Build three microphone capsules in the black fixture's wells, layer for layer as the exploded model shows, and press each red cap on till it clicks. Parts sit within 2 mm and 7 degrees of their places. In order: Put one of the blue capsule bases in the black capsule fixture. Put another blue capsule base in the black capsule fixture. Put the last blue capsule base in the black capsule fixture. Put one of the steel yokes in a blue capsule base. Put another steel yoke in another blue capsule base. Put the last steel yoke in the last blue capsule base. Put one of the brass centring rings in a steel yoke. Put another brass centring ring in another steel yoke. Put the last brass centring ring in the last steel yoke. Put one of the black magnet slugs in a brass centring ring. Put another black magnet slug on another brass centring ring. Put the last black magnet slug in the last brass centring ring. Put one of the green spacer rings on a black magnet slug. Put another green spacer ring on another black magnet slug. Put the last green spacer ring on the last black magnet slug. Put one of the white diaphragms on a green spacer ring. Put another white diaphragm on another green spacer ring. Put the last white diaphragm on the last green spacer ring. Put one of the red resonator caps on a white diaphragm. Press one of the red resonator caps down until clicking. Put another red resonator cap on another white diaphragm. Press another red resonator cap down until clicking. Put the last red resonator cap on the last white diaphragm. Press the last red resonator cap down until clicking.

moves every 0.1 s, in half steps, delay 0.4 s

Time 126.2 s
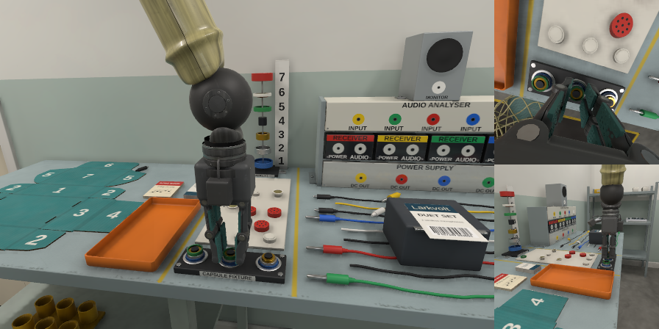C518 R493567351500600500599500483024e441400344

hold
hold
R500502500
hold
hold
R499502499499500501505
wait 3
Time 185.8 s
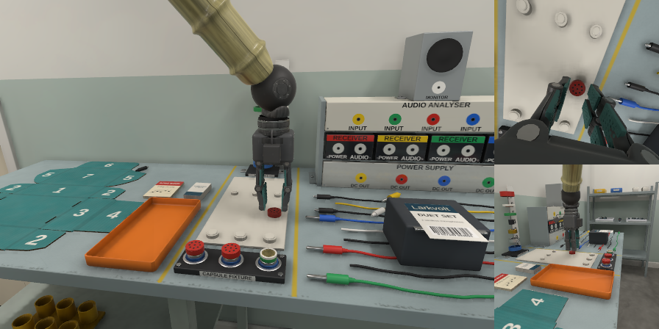C518 R514566393500600500599500483034e436422360

hold
hold
hold
R499498499
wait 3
R499508499
R499516499
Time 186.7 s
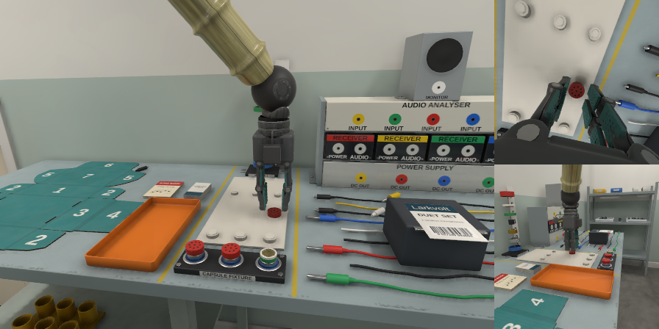C518 R514566394500600500599500483034e436423360

R500518500
R500516500
R500510497
hold
hold
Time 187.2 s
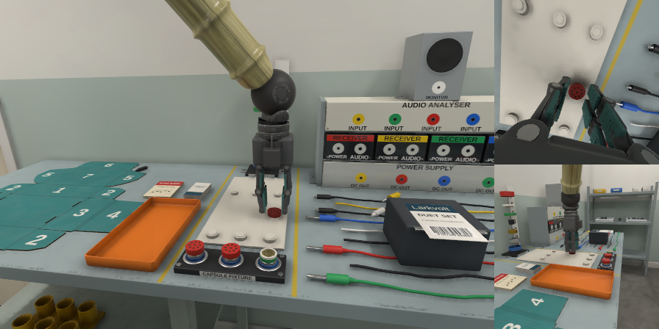C518 R514568394500600500599500483034e436424360

R500500500500500500492
R500500500
hold
hold
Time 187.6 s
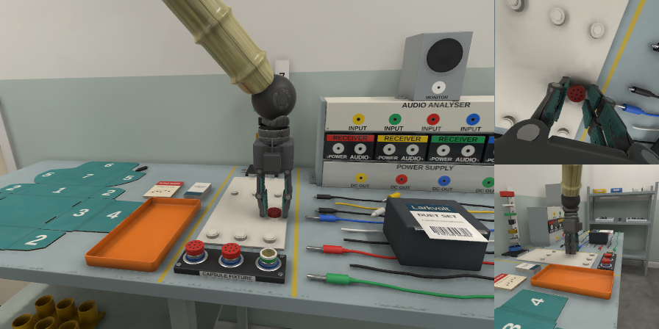C518 R514570393500600500599500483034e437425361

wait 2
R497480500e497486492
R497462497e491474486
R495460479e490468482
R492472459e494466480
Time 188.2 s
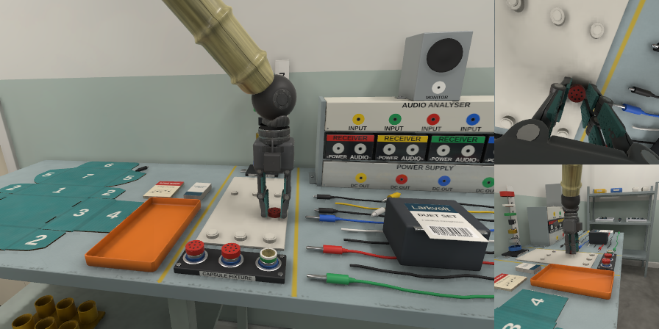C518 R514570393500600500599500483028e437425361

R488482438e500462475
R484488418e504456470
R481490410e511454469
R483492411e515456470
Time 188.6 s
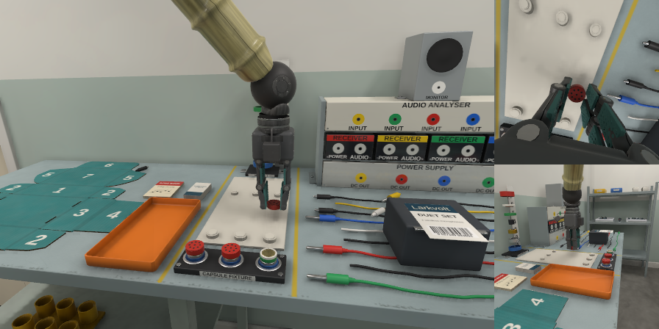C518 R514564390500600500599500483028e436421359

R485494424e514464474
R488494441e510472479
R492494462e505482486
R495496476
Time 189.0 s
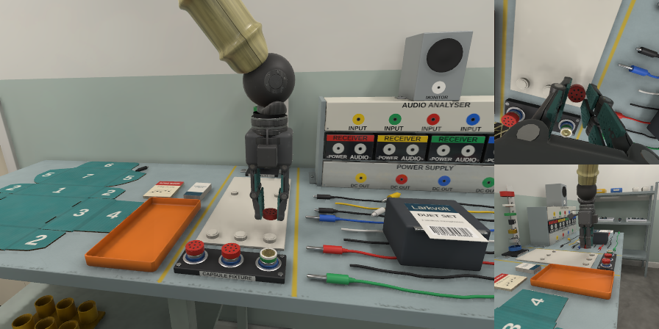C518 R510561373500600501599500483028e437411352

hold
hold
hold
hold
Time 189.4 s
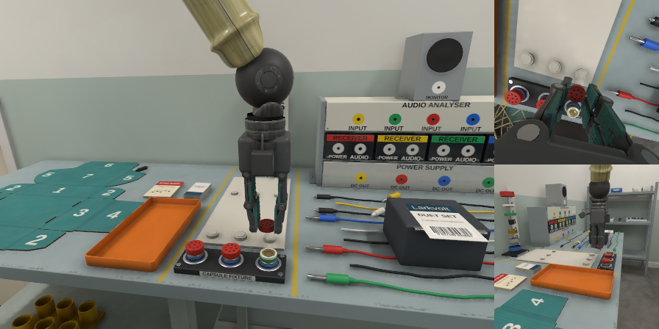C518 R508560362500600501599500483028e440404347

R499498499
hold
hold
hold
R500500486
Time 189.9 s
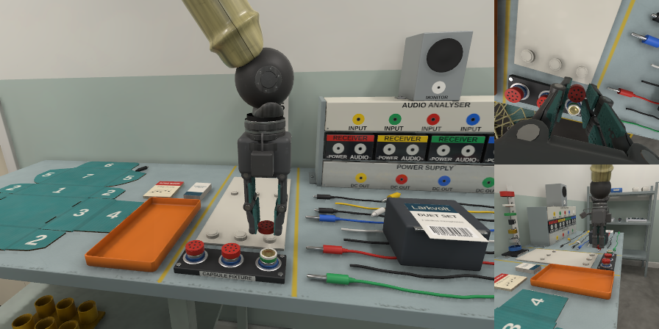C518 R508560361500600500599500483028e440404347

R501500470
R501502459
R499504455e532482484
R498508462e534484485
R498508470e527492490
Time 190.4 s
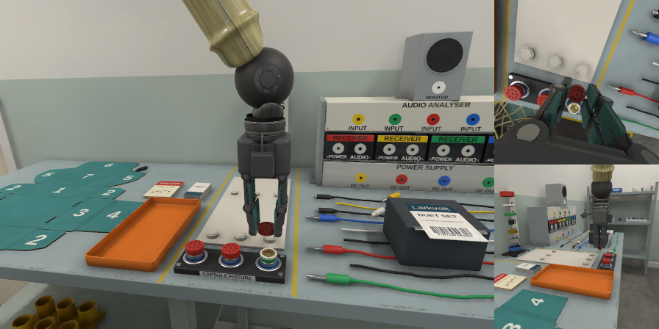C518 R508560359500600500599500483028e441403347

R500508483e517498497
R500508492e513502501
R500508497e510504504
R499510499e509504506
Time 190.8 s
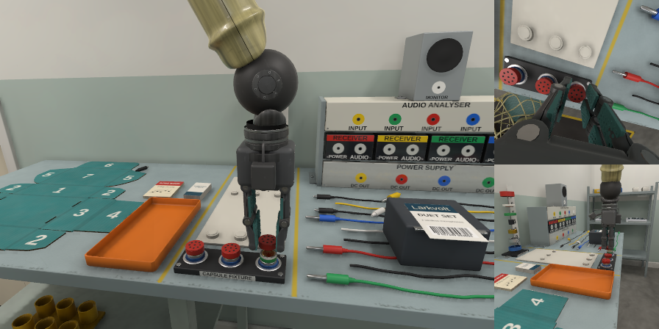C518 R508562351500600500599500483028e447400343

R499510499e510506504
R499510499e510504501
Re507502501
hold
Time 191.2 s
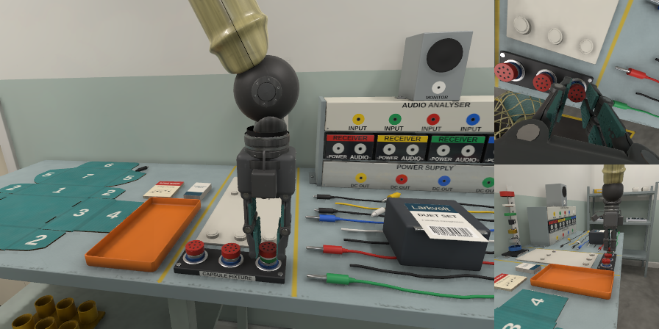C518 R508564349500600500599500483028e451400343

hold
hold
R500502500500502500505
hold
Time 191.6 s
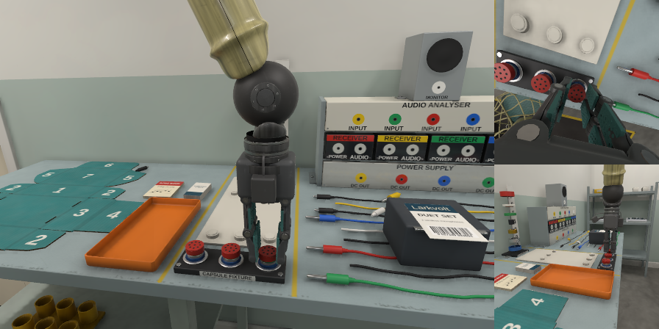C518 R508565349500600500599500483028e452400344

R500502500500500500500
hold
hold
hold
R499488499
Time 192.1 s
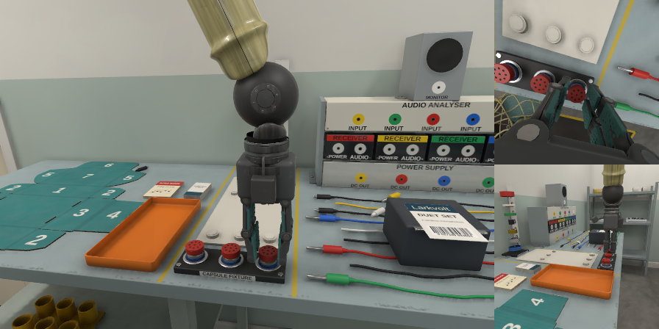C518 R508565349500600500598500482033e453401344

R500480500
R500482500
hold
R500498500
R500500500500500500466
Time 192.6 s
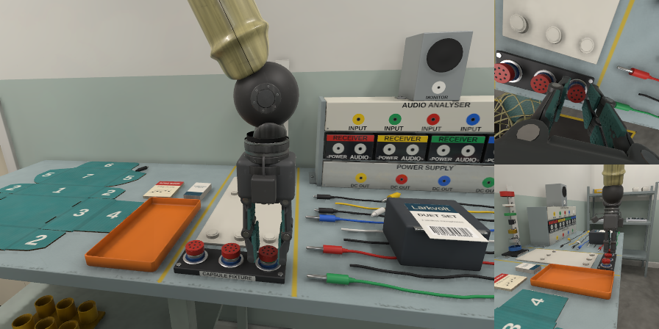C518 R508565349500600500598500483033e452400344

hold
hold
hold
hold
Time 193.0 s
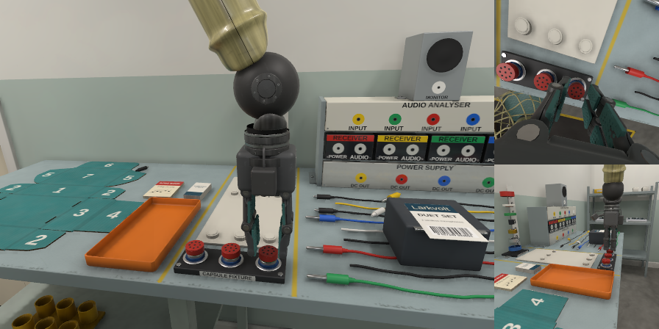C518 R508562349500600500598500483033e450399343

R500508500
R499514499
R500518500e520506502
R500516500e523506502
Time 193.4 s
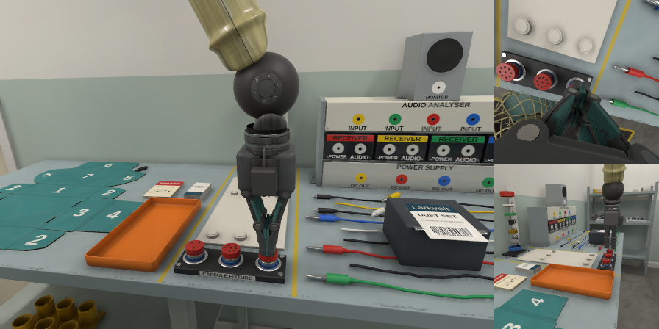C518 R508562349500600500598500483000e450399343

R501520499e523508505
R501526499e526512508
R500530500e526514508
R500532500e527516509
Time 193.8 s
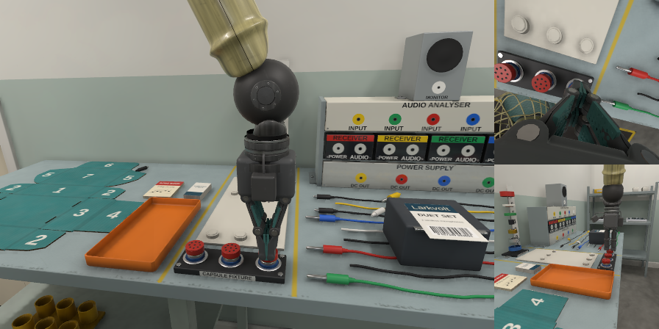C518 R508564349500600500598500483000e452400344

Re527516509
hold
hold
R501510499
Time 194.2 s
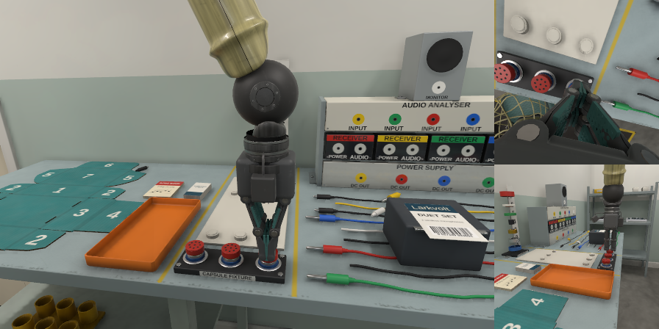C518 R508565349500600501598500483000e453400344

R500490500e483496495
R500486500e483494495
R496482501500500500540e480494498
R478460523500500500540e436490497
R461438552500500500540e390488491
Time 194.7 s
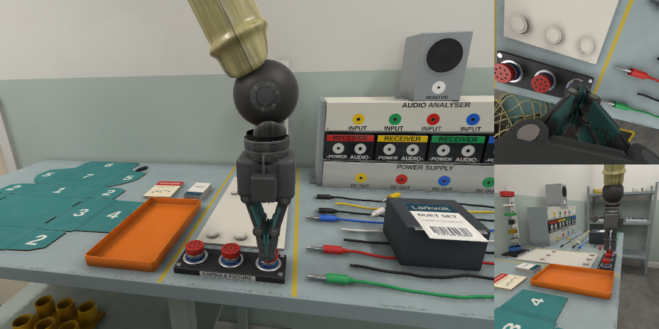C518 R508565349500600500598500483000e452400344

R447438566499500499540e378498491
R446454565500500500523
R463472550
R479486530
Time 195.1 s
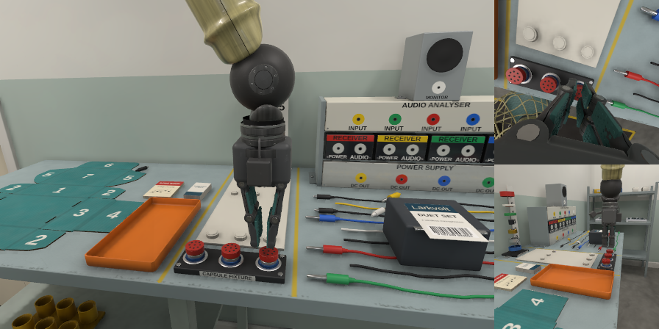C518 R505558353500600500598500483024e445399342

R490494516
R496496504500500500500
R499498499
hold
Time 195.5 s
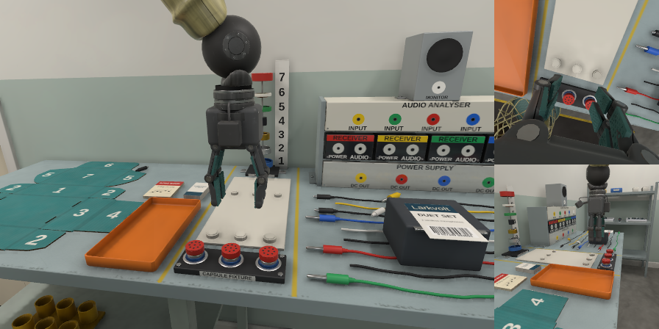C518 R496549365500600500598500482060e423399341

hold
hold
hold
hold
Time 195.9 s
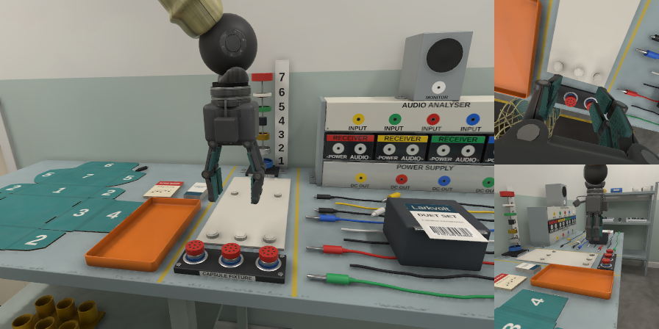C518 R495548366500600500598500483060e420400341

hold
hold
hold
hold
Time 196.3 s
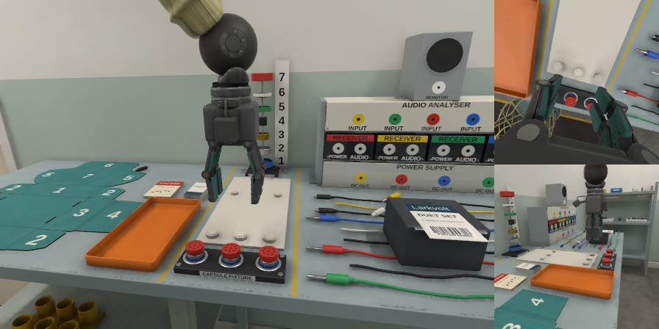C518 R495548366500600500598500483060e420400341

hold
hold
hold
hold
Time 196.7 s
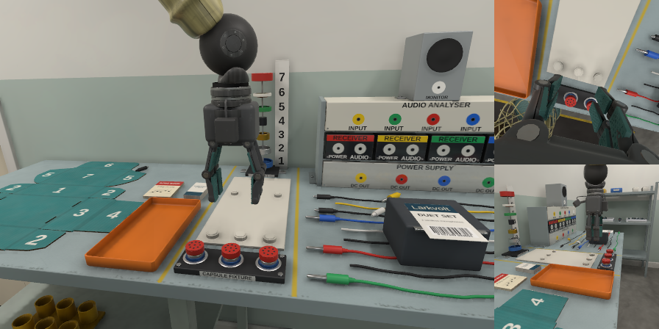C518 R495548366500600500598500483060e420400341

done
